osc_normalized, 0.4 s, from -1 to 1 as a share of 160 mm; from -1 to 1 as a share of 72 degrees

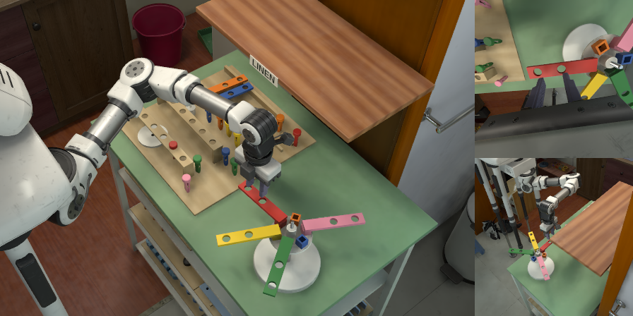R 666 -208 218, 1 0 -100, 14 -99 0, 35. Camera 84 -879 1411, 39 50 -77, 80 -61 1

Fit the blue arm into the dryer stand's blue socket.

[0.230, 0.593, -0.157, -0.022, -0.065, 0.460, 0.36]
